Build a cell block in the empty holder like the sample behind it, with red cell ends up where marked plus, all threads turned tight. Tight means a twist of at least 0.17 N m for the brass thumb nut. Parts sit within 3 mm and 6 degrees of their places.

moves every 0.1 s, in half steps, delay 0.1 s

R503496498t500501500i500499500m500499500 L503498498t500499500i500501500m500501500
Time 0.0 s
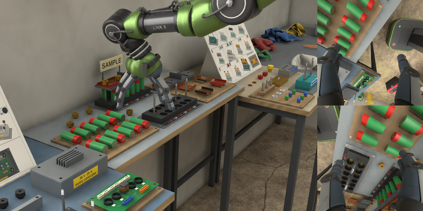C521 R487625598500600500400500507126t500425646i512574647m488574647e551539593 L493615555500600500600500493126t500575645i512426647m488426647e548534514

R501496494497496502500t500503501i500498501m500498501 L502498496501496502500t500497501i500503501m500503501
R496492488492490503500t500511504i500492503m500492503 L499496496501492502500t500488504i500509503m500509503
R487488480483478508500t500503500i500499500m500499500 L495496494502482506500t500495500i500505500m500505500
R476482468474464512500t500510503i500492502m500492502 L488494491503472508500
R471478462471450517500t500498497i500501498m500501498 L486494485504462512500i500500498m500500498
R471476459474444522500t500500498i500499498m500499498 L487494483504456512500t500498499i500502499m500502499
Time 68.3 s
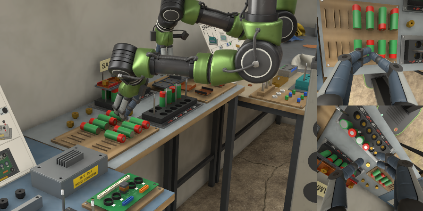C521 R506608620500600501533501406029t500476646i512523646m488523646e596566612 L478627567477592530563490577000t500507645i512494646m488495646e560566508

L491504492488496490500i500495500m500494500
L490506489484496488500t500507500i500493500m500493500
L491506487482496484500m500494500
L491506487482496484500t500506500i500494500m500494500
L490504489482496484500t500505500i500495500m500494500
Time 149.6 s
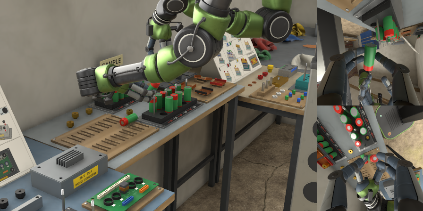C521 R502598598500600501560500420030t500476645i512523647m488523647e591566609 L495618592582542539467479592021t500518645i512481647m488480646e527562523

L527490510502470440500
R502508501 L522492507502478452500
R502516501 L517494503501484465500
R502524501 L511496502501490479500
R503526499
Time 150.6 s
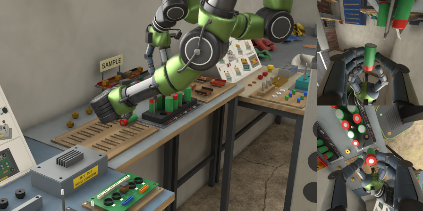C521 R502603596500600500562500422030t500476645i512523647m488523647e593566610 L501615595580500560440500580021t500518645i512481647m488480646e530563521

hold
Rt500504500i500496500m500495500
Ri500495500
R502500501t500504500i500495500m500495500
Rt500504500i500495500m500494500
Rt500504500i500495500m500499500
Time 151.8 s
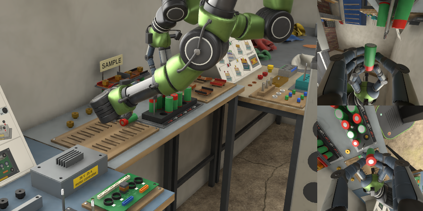C521 R502604596500600500562499422018t500483645i512517646m488517647e593566610 L501615595580500559441500580021t500518645i512481647m488481646e530563521

hold
Lt500491497i500509497m500508497
Ri500492497m500491497 Lt500497499i500503499m500503499
Lt500501500i500499500m500499500
Rt500509497m500490497 Lt500502500i500498500m500498500
Lt500503500i500496500m500496500
Lt500504500i500495500m500495500
Lt500505500i500496500m500497500
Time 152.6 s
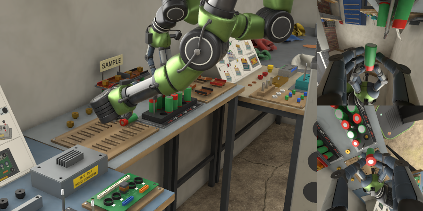C521 R502604597500600500562500422017t500482645i512516646m488517647e593566610 L501615595580500559441500580027t500522645i512478647m488478646e530563521

Rt500510496i500492497 Lm500498500
Rm500490496 L501498498t500502500
Ri500491497 L491498492
R504498500m500489496 L481498485501502503500
R508498510t500511496 L470498476504504509500
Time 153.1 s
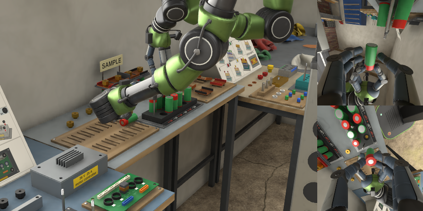C521 R502604597500600500562500422017t500483644i512516646m488517647e593566610 L500614594580500559441500580034t500526646i512475647m488475646e530563521

R517496525 L465498473507510519500
R531494548 L473496478512516534500
R546492569 L484494488518522547500
R558492584497498501500 L498494496522528559500
R564492593 L504494500526530564500
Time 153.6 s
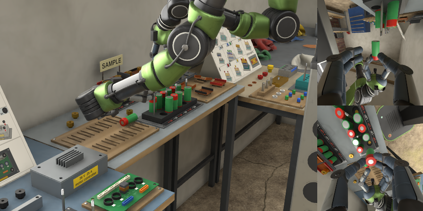C521 R507603605500600499562499422017t500483644i512516646m488517647e598566612 L494614590585512552450483585034t500526646i512475647m488475646e522560522

R565492596 L505496503528532565500
R563494595 L502498504529532566500
R562502589502502501500 L497500505529534566500
R558510584 L496502507529534566500
R548524563 L495502508529534563500
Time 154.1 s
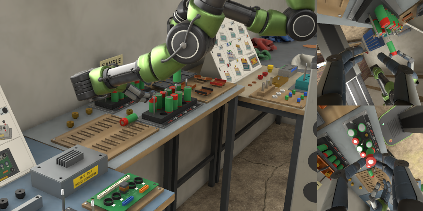C521 R520603625500600498562499422017t500483644i512516646m488517647e614565612 L494615590581544538488450585034t500526646i512475647m488475646e522560524

R533534542 L494504510530534561500
R518548521 L494506513530534561500
R506556509 L491506514531534560500
R503564502 L492506516529534559500
R503564499 L491504518531534560500
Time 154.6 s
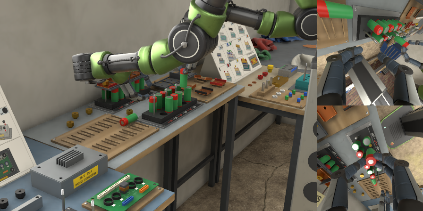C521 R525611632500600498562499422017t500483644i512516646m488517647e621563609 L492617593564570532534437570034t500526646i512475647m488475646e523560526

R503552499 L492504521531536560500
R501536498500500500500 L492504523531536560500
R501520498 L491504525531538560500
R501508498 L491504525531538560500
L491504525531540560500
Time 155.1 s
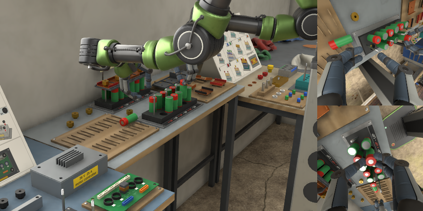C521 R525621632500600499562499422017t500483644i512516646m488517647e622563609 L489619598538585536575449542034t500526646i512475647m488475646e527561527

L492506523532542558500
L493506522530544557500
L494506517530546557500
L495506511528546553500
L497506508526548552500
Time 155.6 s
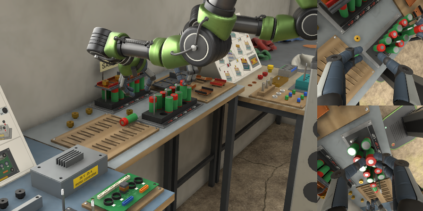C521 R525621632500600499562499422017t500483644i512516646m488517647e622563609 L487620603514587548598480507034t500526646i512475647m488475646e531562526

L498504503526550549500
L498506499524554548500
L499506494520556546500
L499506490519558545500
L500506488517562544500
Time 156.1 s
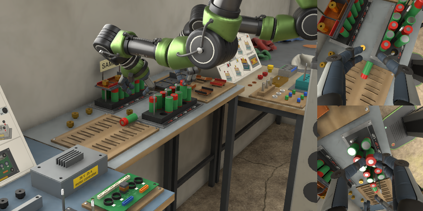C521 R525621632500600499562499422017t500483644i512516646m488517647e622563609 L486622603505580559594517469034t500526646i512475647m488475646e535563525

L501506484516564541500
L503506481513566539500
L501504479511566538500
L503504481510566537500
L502504482509566534500
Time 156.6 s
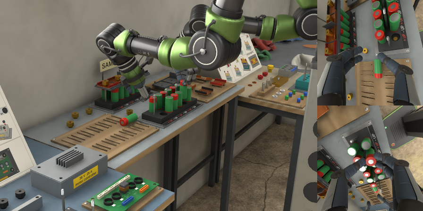C521 R525621632500600499562499422017t500483644i512516646m488517647e622563609 L485623600511576564561546435034t500526646i512475647m488475646e537564524

L502506482507568533500
L501506484506568532500
L500504486505568534500
L499504487505570534500
L496504488506570532500
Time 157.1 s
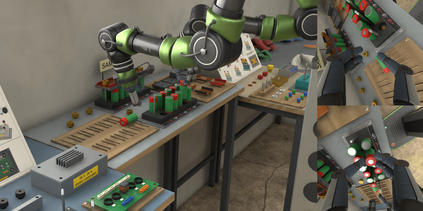C521 R525621632500600499562499422017t500483644i512516646m488517647e622563609 L486624597524577560512559420034t500526646i512475647m488475646e537564524

L496506488504570531500
L495506490504570531500
L495506492501572532500
L494504494501572532500
L493504493501572532500
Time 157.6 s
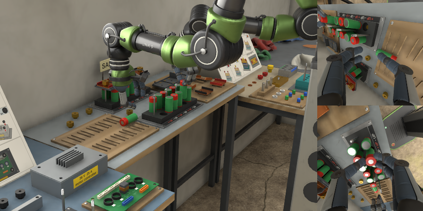C521 R525621632500600499562499422017t500483644i512516646m488517647e622563609 L485626595534582547458558430034t500526646i512475647m488475646e538564524

L493504496501570532500
L493504496500568531500
L492504497500568531500
L492504497500570531500
L493506500500570531500
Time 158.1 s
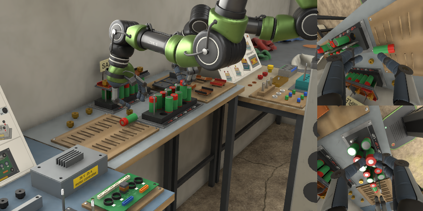C521 R525621632500600499562499422017t500483644i512516646m488517647e622563609 L483627594535589529418544463034t500526646i512475647m488475646e539564524

L493506500497570531500
L496506502497570531500
L496506502497570531500
L497506505496570533500
L498506506496568533500
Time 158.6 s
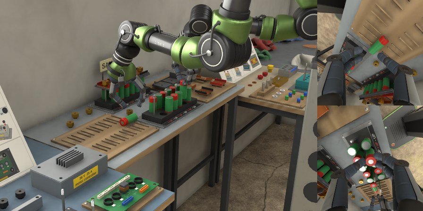C521 R525621632500600499562499422017t500483644i512516646m488517647e622563609 L481629594524596511403523510034t500526646i512475647m488475646e542565523

L500506507496566533500
L502508508496564533500
L502518508496554528500
L503526507496542521500
L502528504499526513500
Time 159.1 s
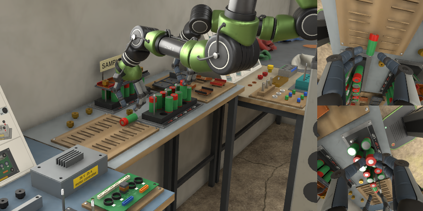C521 R525621632500600499562499422017t500483644i512516646m488517647e622563609 L480631595504600501414503552034t500526646i512475647m488475646e546566519

L503526499500514507500
L501518498
hold
L501502498500500500500
hold
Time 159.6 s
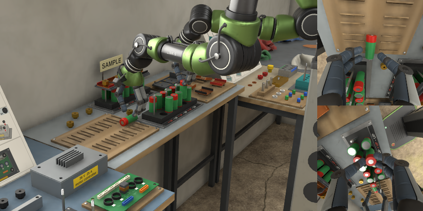C521 R525621632500600499562499422017t500483644i512516646m488517647e621563609 L480636596500600500419500559034t500526646i512475647m488475646e547566518

hold
R501500498
R502504497
R502510497
R502514497
R502516497
R502514497
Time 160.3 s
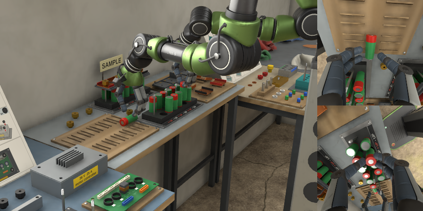C521 R525622632500600498562499422017t500483644i512516646m488517647e622563609 L480636596500600500419500559034t500526646i512475647m488475646e547566519

R501508498
hold
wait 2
L501500498
R503500499 L500502496
R503502499 L500504496
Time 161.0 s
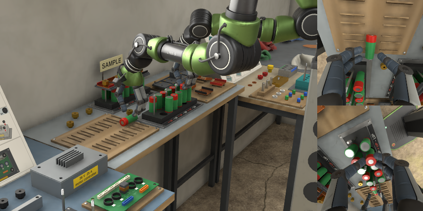C521 R525624632500600499562499422017t500483644i512516646m488517647e621563609 L480636596500600500419500559034t500526646i512475647m488475646e547566519

R503506499 L500508496
R503510499 L502510497
R501510498 L501512498
R501512498 L501514498
R501510498 L501514498
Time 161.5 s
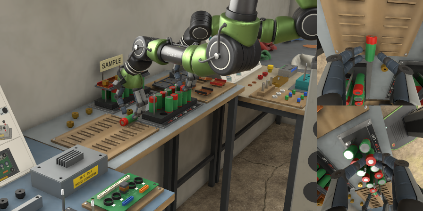C521 R525626632500600498562499422017t500483644i512516646m488517647e622563609 L480638595500600500419500559034t500526646i512475647m488475646e547566519

R501512498 L501512498
R501510498 L501512498
R501510498 L501512498
R503506499 L501512498
L503512499
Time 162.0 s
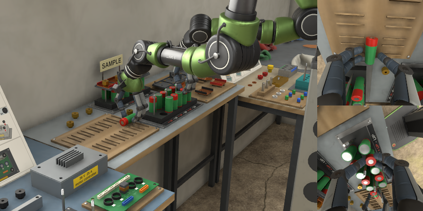C521 R525629632500600499562499422017t500483644i512516646m488517647e621563609 L480641595500600500419500559034t500526646i512475647m488475646e547566519

hold
R501500498 L503504499
hold
Rt500505499i500495499m500494498 Lt500495500i500505500m500504501
Rt500500501i500499500m500499500
Rt500499500i500502500m500502500 Lt500495500i500505500
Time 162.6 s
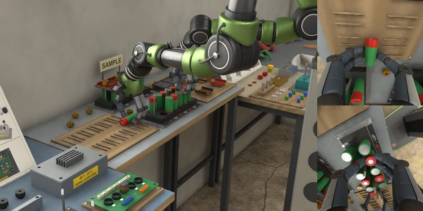C521 R525629632500600499562499422017t500482645i512516646m488517647e621563609 L480642595500600500419500559033t500525645i512476647m488476646e546566519

Rt500498500i500503500m500503500 L501500498t500495500i500505500m500505500
Rt500498499 L500500500t500495500i500505500m500506500
Lt500500499i500501500m500506500
Lt500499500i500502500m500501500
Rt500501500 Lt500495499i500504499m500502499
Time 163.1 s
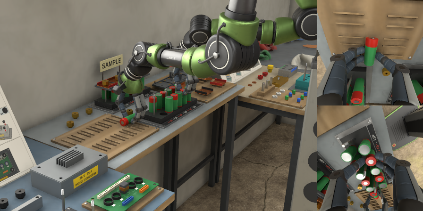C521 R525629632500600499562499422023t500479645i512519646m488520647e621563609 L480642595500600500419500559023t500520646i512480647m488480647e546566519

Rt500501500 Lt500494499
Lt500497499i500502499m500501499
Ri500501500m500501500 L501500498t500501500i500501500m500501500
Rt500499501i500502500 Lt500496499i500504499m500503499
Rt500498501 Lt500491497i500508498m500507498
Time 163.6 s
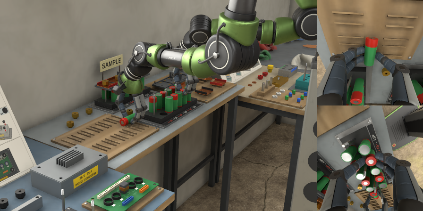C521 R525629632500600499562499422023t500480645i512519646m488520647e621563609 L480642595500600500419500559023t500520646i512480647m488479647e546566519

Rm500501500 L501500498t500485495i500511496m500510497
Li500512496m500511497
Rt500499500
Lt500487495
hold
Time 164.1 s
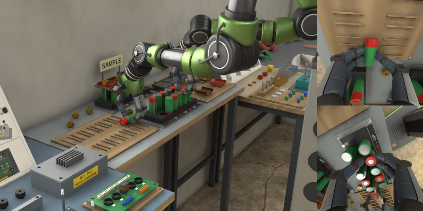C521 R525629632500600499562499422026t500478645i512521647m488521647e621563609 L480642595500600500419500559021t500518645i512481647m488480647e546566519

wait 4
L500500496
hold
hold
R501490498i500499500m500499500 L499488497
R501478498i500499500 L500474496
R500454496i500499500 L499450497501498498500
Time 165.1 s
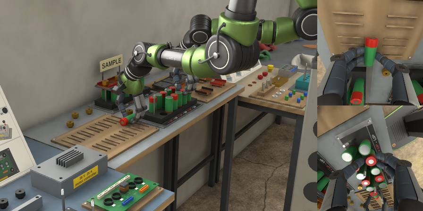C521 R525629632500600498562499422026t500478645i512521647m488521647e621563609 L480641595500600500419500559021t500518645i512481647m488480647e547566519

R498428492500502500500i500501500m500501500 L501434498503494495500
R490404479502508501500 L503434499507484485500
R478390464502514501500t500499500i500502500m500502500 L506444499510474473500
R461392442503522499500 L506462499513462461500
R449404420501528498500t500498500i500502500 L506474499516456453500
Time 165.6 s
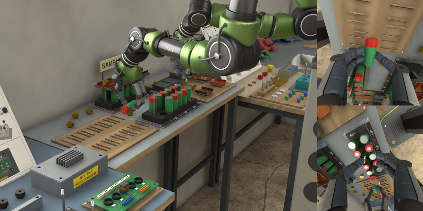C521 R523612628499600499558500419028t500477645i512522647m488522647e620564611 L480630595510599505414506551021t500518645i512481647m488480647e547566518

R437428401501530498500i500501500m500501500 L507482497519450448500
R431452388500530500500 L508484495518450445500
R430470382500528500500 L510486495517450447500
R432480386500526500500 L513486494515452446500
R446486406498522499500 L514486492515450446500
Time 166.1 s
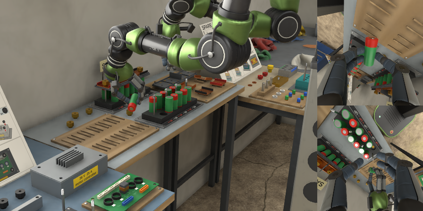C521 R509599607499600501540501408030t500476645i512523647m488523647e599566612 L482626595540588526409536521021t500518645i512481647m488480647e542565521

R462490433498516499500 L514486492515450446500
R480494464 L515488495515450446500
L515488495514450445500
R500500496 L517488496515452443500
R503500499500500500500 L517486496515452443500
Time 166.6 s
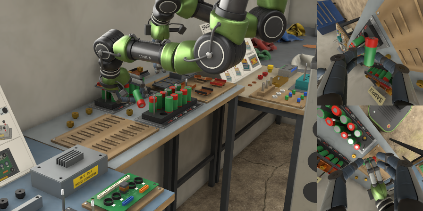C521 R502598596500600500531500405030t500476645i512523647m488523647e586565607 L486623595557563553427568496021t500518645i512481647m488480647e539565520

L517488496515452443500
L517488496513452442500
L518490497513452442500
L518488497514452440500
L520490498514452440500
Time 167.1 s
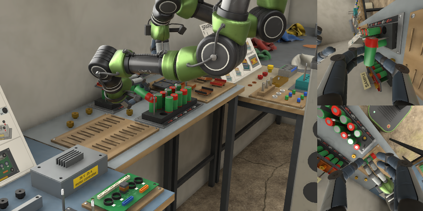C521 R502598596500600500531500405030t500476645i512523647m488523647e586565607 L489620595553533578466593485021t500518645i512481647m488480647e540565517

L521490501514454440500
L523492501514454440500
L524492503514456440500
L527494503514456440500
L527496503514456440500
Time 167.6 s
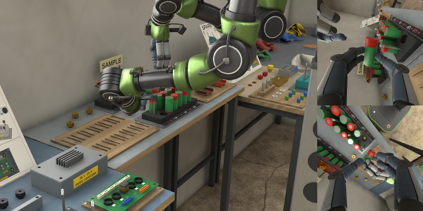C521 R502598596500600500532500405030t500476645i512523647m488523647e586565607 L492618596531504595513599491021t500518645i512481647m488480647e546566514

L527496503515458439500
L527496503515458439500
L527494503515460439500
L528496504514462438500
L527494503515462436500
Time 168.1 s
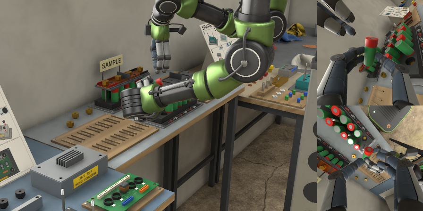C521 R502598596500600500532500405030t500476645i512523647m488523647e586565607 L496617597502488599551586509021t500518645i512481647m488480647e556566510

L528494501515462436500
L525494497516464434500
L527494495516466434500
L523494493516466434500
L521494492516468434500
